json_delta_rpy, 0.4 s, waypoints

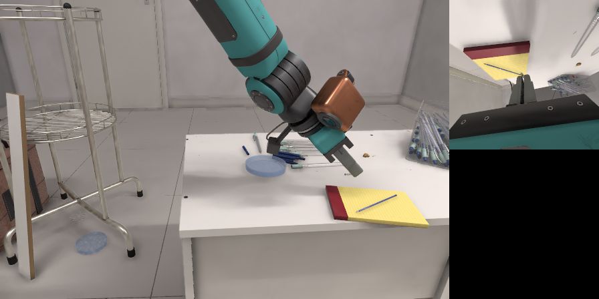R 848 -477 60, 46 -52 -72, 76 65 1, 3. Camera 304 -605 309, 72 58 -39, 63 -78 0

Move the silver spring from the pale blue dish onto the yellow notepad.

{"arm": {"position": {"x": -0.7, "y": -22.7, "z": -34.5}, "rotation": {"roll": -0.3, "pitch": 0.0, "yaw": -3.0}, "grip": 0.04}}
